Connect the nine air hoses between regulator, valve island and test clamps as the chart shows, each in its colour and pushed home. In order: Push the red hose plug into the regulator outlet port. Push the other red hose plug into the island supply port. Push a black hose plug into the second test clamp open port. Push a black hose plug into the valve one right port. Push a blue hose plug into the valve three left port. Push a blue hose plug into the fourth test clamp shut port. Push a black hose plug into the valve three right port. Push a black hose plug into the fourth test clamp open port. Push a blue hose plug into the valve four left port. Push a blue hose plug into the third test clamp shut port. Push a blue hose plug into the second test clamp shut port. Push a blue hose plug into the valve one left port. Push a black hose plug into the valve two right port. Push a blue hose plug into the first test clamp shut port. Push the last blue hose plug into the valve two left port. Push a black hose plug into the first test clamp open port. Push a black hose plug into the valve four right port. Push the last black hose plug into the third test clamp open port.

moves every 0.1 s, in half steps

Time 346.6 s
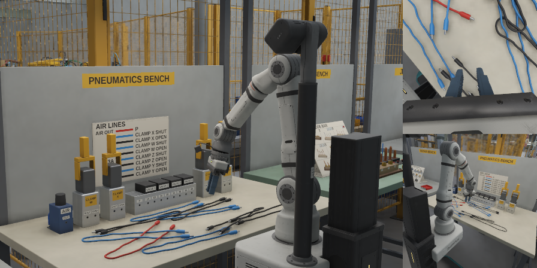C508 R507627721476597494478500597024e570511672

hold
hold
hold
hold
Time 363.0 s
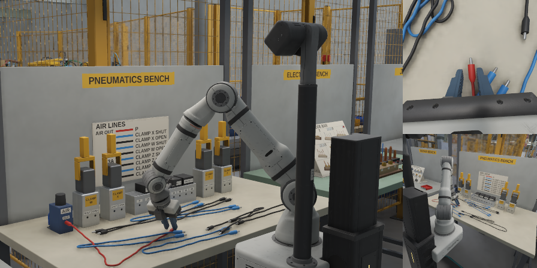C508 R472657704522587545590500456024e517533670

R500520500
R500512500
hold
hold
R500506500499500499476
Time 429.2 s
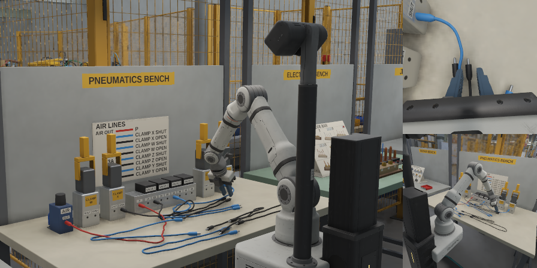C508 R528653806529587541582500442024e546538722

R506542506
R500528500
R499522499
hold
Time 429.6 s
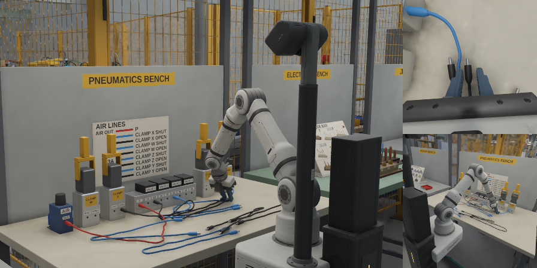C508 R529657806528586542581502442024e544541725

hold
R500514500497500497476
hold
hold
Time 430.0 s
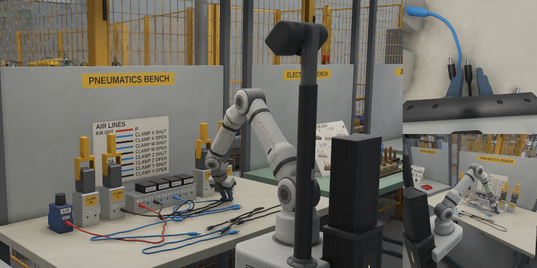C508 R528657806528586542581502442019e544541725

hold
hold
hold
R506512494
R504492493496498499500
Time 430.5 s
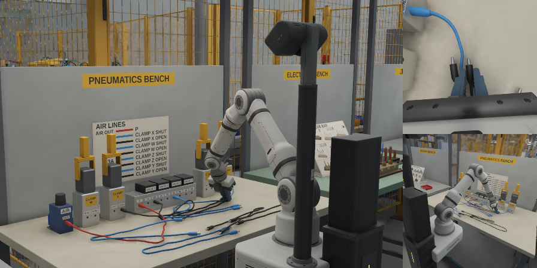C508 R528657806528586542582502442012e544541724

R501468490496492499500
R491434489499484499500
R480414483500476500500
R470432476500468500500
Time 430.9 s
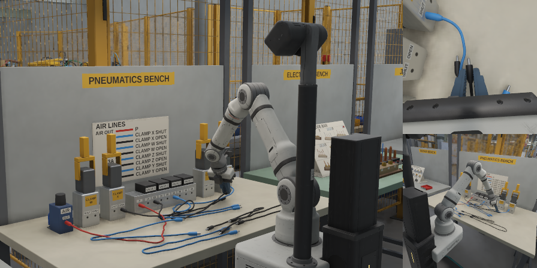C508 R526646804524587544587501451012e547534718

R461464474500464500500
R457490472499460499500
R456496471500460500500
R457498470500460500500
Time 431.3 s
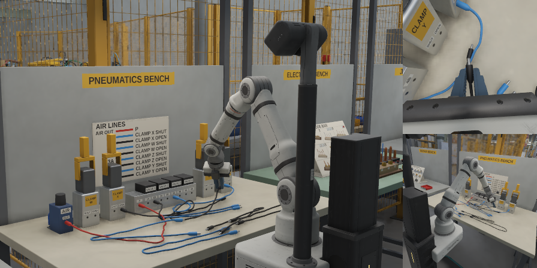C508 R518641798512586549597500477012e548529711

R457498470500460500500
R456498471499460501500
R456498471499460501500
R457498470500460500500
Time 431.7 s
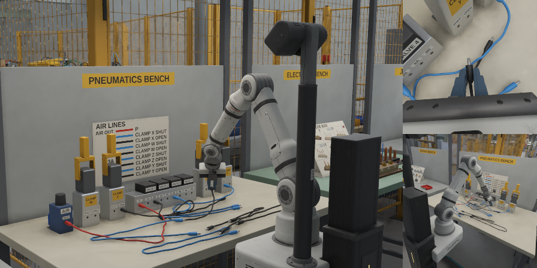C508 R509641792497587550600500506012e549527707

R457498470500460500500
R456498471500460500500
R456498471499460501500
R457498470499460501500
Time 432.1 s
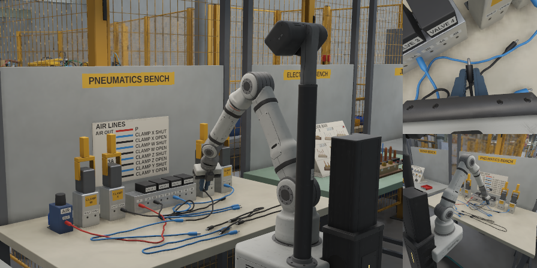C508 R499640786483587547594500534012e549525704

R457500470500460500500
R456504474500460500500
R453512482500462500500
R455530504500468500500
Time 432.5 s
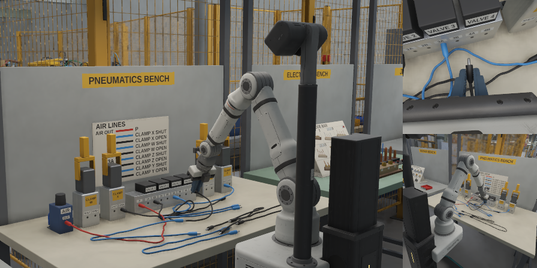C508 R490641781471587541581500559012e548526704

R457544522500476500500
R465540530500486500500
R474524527501494501500
R486508514501498501500
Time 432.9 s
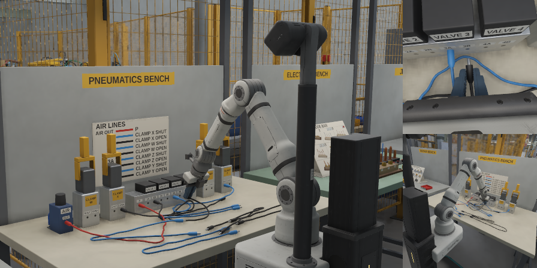C508 R483649786466586537573500568012e542532712

hold
hold
hold
hold
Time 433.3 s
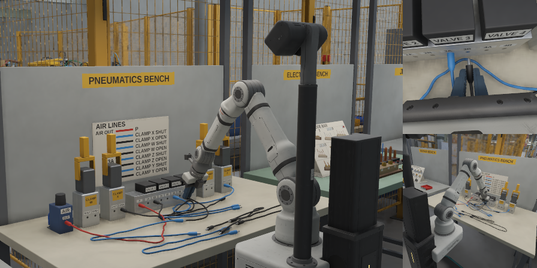C508 R482649786466586537573500568012e542533712

R500500500
hold
R496500504501500501500
R487498513503498503500
R482498519503498503500
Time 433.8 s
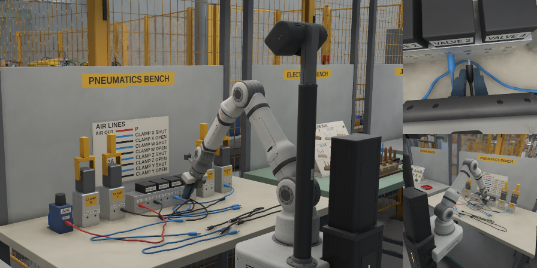C508 R481649788465586538573500569012e541533713

R482500519
R487500513501500501500
hold
hold
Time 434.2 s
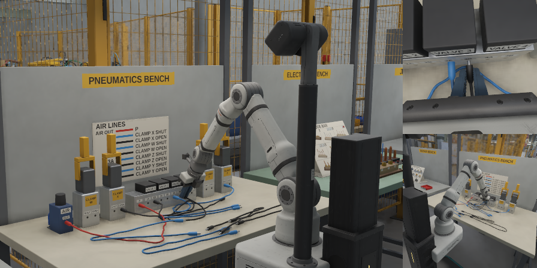C508 R479649790464585538573500569012e540535714

hold
hold
R490498510
R485498516
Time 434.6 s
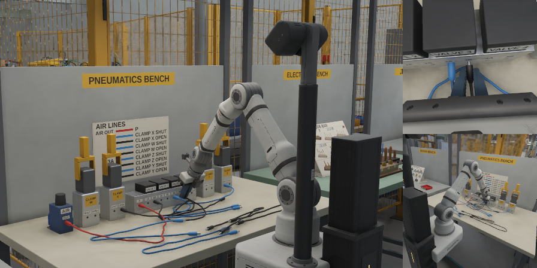C508 R479649790464586537573500569012e540535714

R479498522
R476498524
R478498523
hold
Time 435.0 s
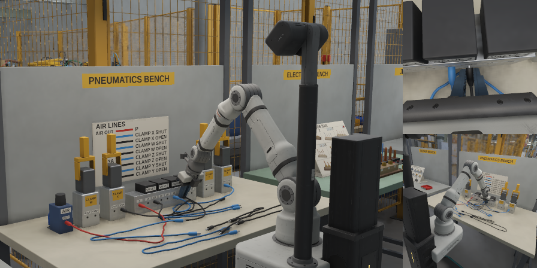C508 R477649791465586536573500569013e539536715

hold
hold
R485498516503500503500
R485498516500500500500
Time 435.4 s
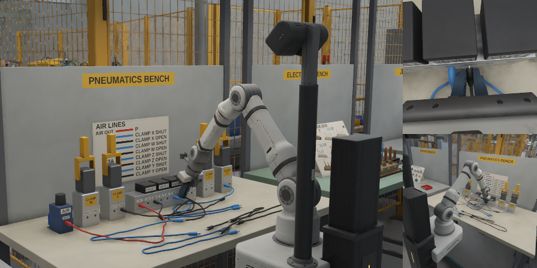C508 R477649791466587536572500569012e539537716

R483498517500500500500
R485498516500500500500
R489498512499502499500
R489498512500500497500
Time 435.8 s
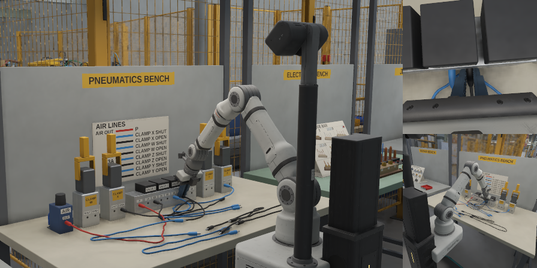C508 R476649792469589533573500569012e538538716

hold
R489498512503500503500
hold
hold
R494498506
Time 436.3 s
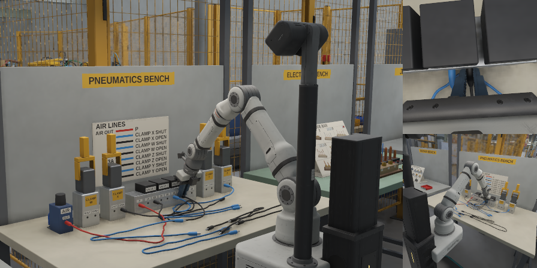C508 R476649792469589533573500569012e538538716

R499498501
R500498500
hold
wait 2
R500496500501500501510
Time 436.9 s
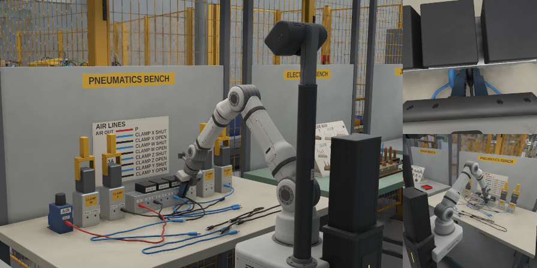C508 R476649792468589534573500569012e538537716

R500496500501500501508
hold
R500500500500500500500
hold
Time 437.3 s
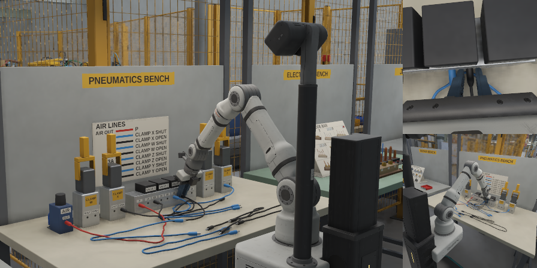C508 R476649792468588534573500569020e538537716

hold
hold
hold
R506504494503500503500
R508506491506500506500
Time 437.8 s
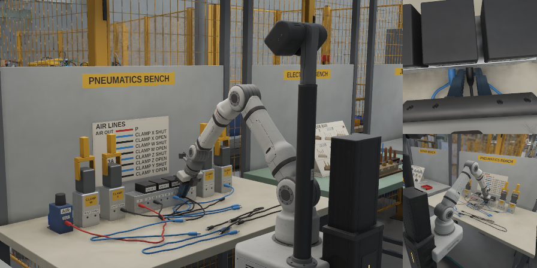C508 R477649792467588535573500569020e539537716

R508506491
hold
hold
hold
R500498500500500500480
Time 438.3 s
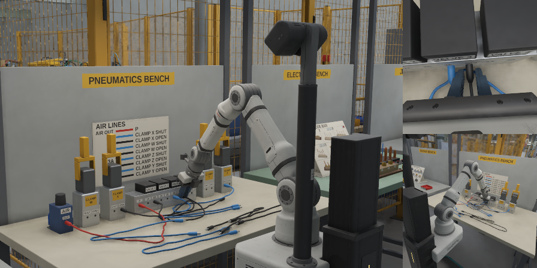C508 R477650791466587536573500569020e539536715

hold
hold
hold
hold
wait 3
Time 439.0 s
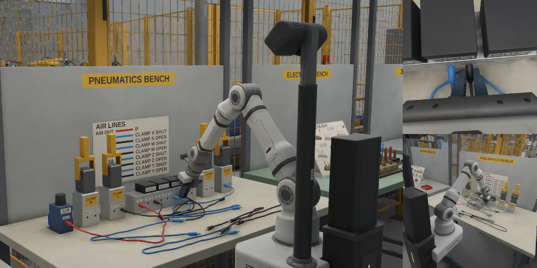C508 R477650791466587536573500569012e539536715

R493500507
R487500513
R486500514
hold
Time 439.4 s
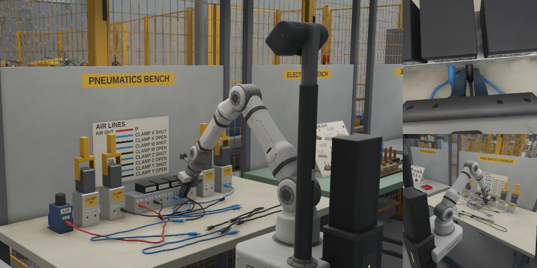C508 R477650791467588535573500569012e539537716

hold
R490500510
R494500506
R499500501
R503500497
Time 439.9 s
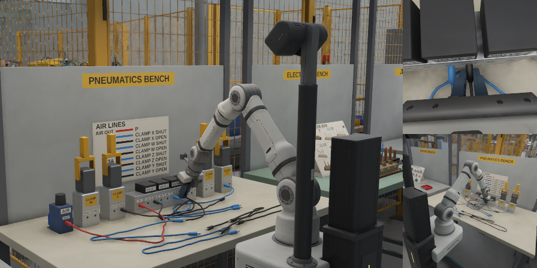C508 R477650791466587536573500569012e539536715

hold
hold
R503500497500500500512
hold
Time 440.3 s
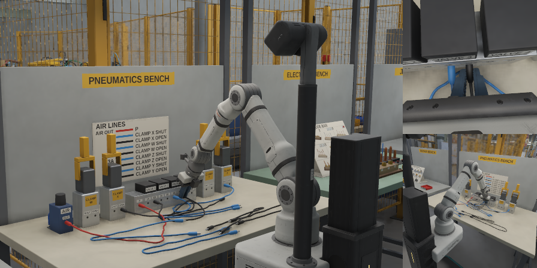C508 R477650791465586537573500569012e539536715

hold
hold
R501496499
R504480496
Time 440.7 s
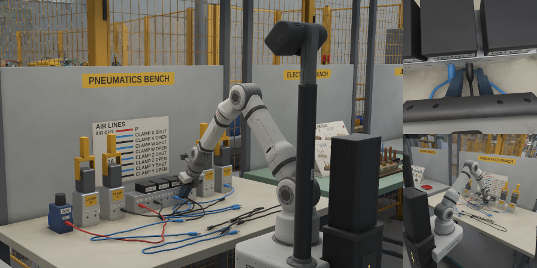C508 R478650790466587536573500569024e539536715

R510456490
R518430487500506500500
R527420487500512500500
R532442498500522500500
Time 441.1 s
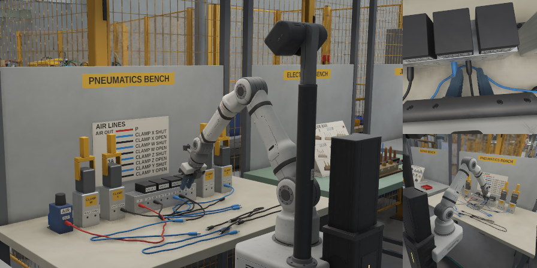C508 R481637788467586538575500566024e545529708

R538472509500532500500
R538494518499538499500
R538498518500540500500
R539500518500540500500
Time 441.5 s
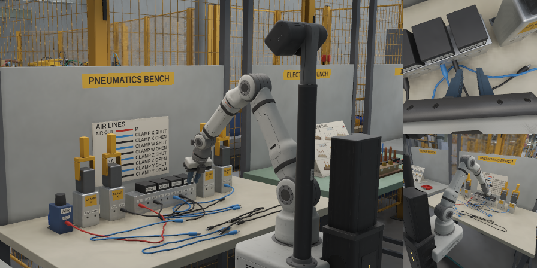C508 R489634791477587545589500545024e547527706

R538500518500540500500
R537500519500540500500
R538500518500540500500
R539500518500540500500
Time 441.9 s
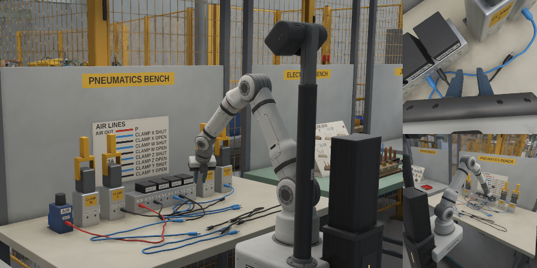C508 R497634795491587549598500518024e547527706

R537498516500540500500
R537498516501540499500
R538498518501540499500
R540500516500540500500
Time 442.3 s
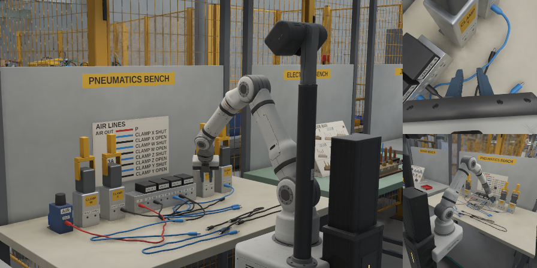C508 R505634798505586550599500489024e546528708

R540500516500540500500
R538500518500540500500
R537500516500540500500
R536500515499536499500
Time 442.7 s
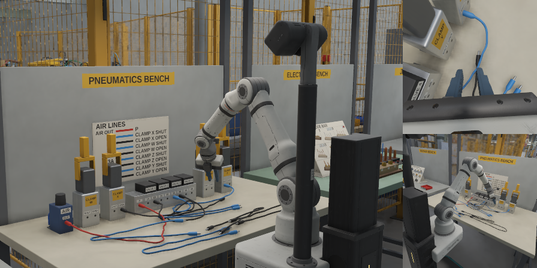C508 R513634802519587546592501461024e546531712

R531500514499532499500
R524500509501524499500
R516500507501518499500
R509498503
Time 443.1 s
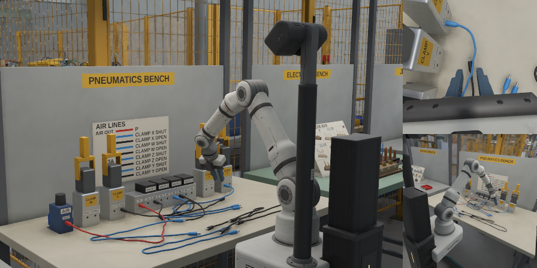C508 R518634804528586542583500444024e545533714

hold
hold
hold
R499520501500496500500
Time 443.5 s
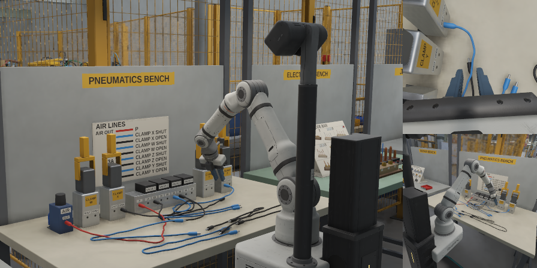C508 R519634804529586541583500444024e545533715

R500538503500492500500
R501544504500492500500
R501536504500494500500
R500520503500496500500
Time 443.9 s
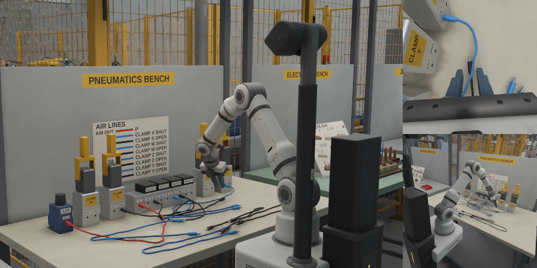C508 R519642805527586543585499448024e544536717

R500508500
hold
hold
R491498486496500504500
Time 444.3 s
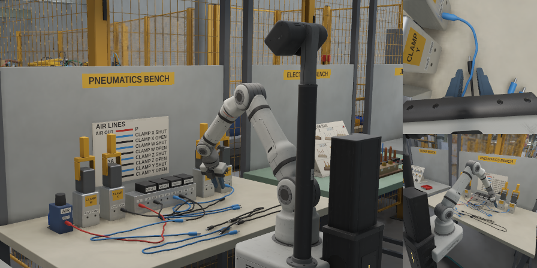C508 R519643805526587543586500448024e544536718

R483498472490500507500
R475498457485500510500
R471500450482500510500
R475500457483500509500
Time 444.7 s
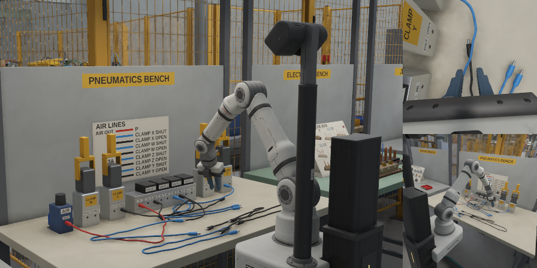C508 R513642796520592533586500448024e544534715

R482500469487500507500
R491500483
hold
hold
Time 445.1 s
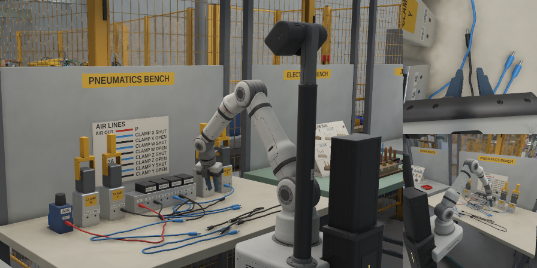C508 R512643793518594529586500448024e544533714

hold
R501506499497504503500
R501514496494510503500
R500524494492518506500
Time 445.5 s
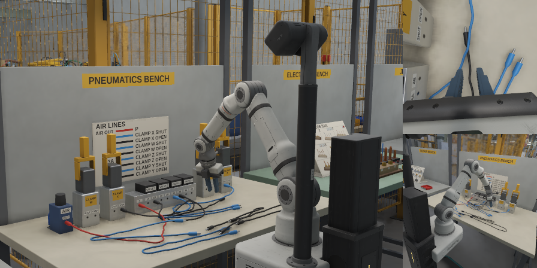C508 R512644792518595526583500444024e544534715

R498532490489522509500
R500540489487522510500
R500542492489520509500
R500544494493514507500
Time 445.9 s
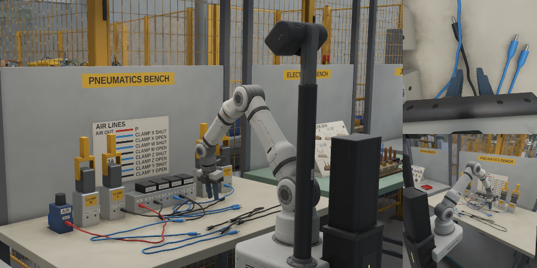C508 R512653791515598516574500432024e543538719

R500540497
R500532497
R500522500
R500512500
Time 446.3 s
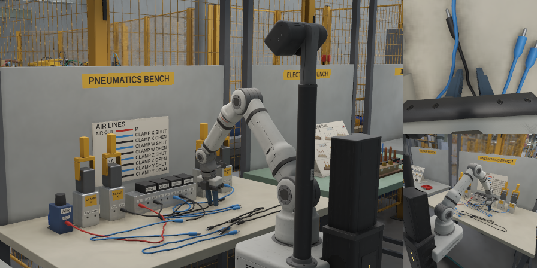C508 R511659790514598515573500432024e541541722

hold
hold
R500502500499500499476
hold
hold
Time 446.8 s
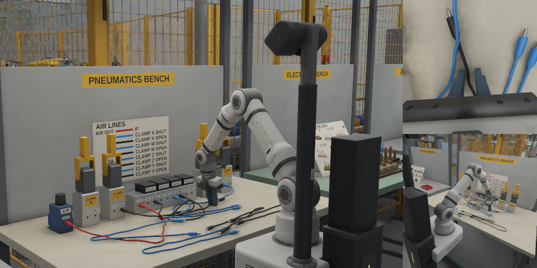C508 R511659791514598515573500432013e541541722

hold
hold
hold
R497500492
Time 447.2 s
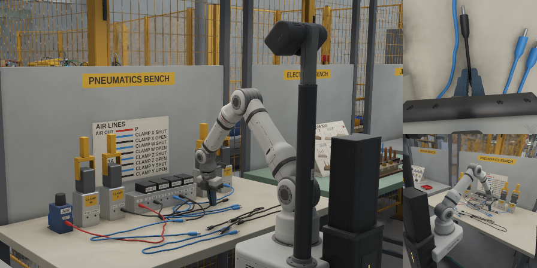C508 R511659790514598515573500432005e541541722

R487496476
R480492461500504500500
R475492454500508500500
R485496461500512500500
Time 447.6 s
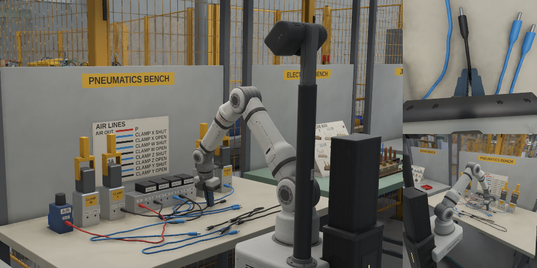C508 R508658784515598514571500429005e539539719

R495498473500516500500
R507500484500518500500
R508500491500516500500
R510500493500516500500
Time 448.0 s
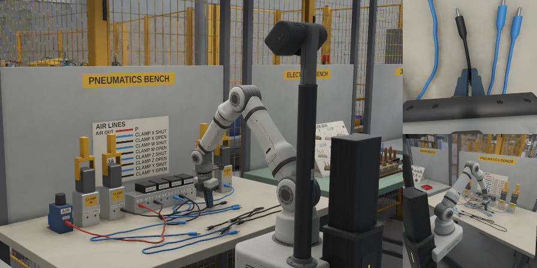C508 R508658780516598513562500422005e539538717

R511500494500516500500
R511500494500516500500
R510500496500514500500
R507500496500510500500
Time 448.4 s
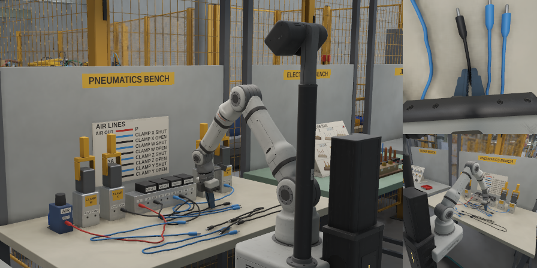C508 R510658778517598511553500415005e540537717

hold
hold
hold
R500500500500500500519
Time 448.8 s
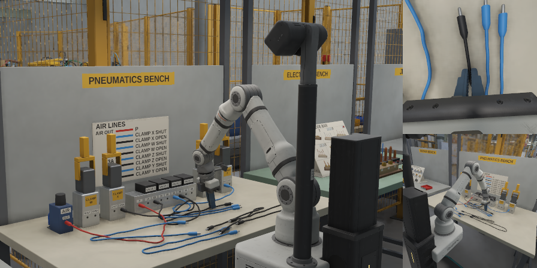C508 R511658778518598510551500414005e540537717

hold
hold
hold
hold
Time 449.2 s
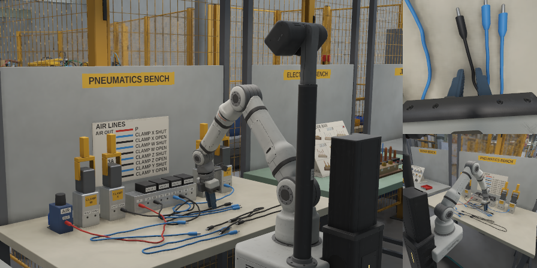C508 R510658778518598510551500414024e540537717

hold
R500498500
R496480499
R491458494
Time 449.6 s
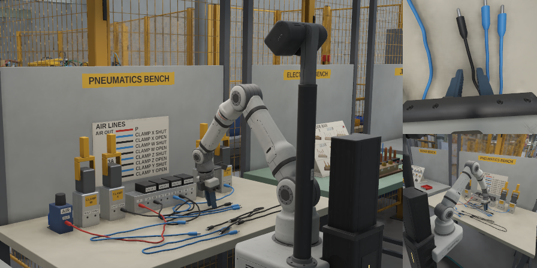C508 R510656778518598510551500414024e540537716

R489432495503498497500
R493418499506494491500
R510434515511488483500
R533466532515484476500
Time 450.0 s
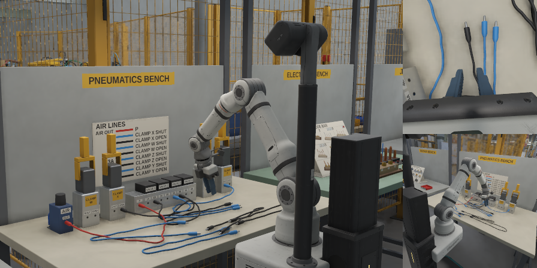C508 R511642779525595517556500417024e542531710

R542490540518482473500
R540494539518484476500
R532494528515488481500
R523498519510490487500
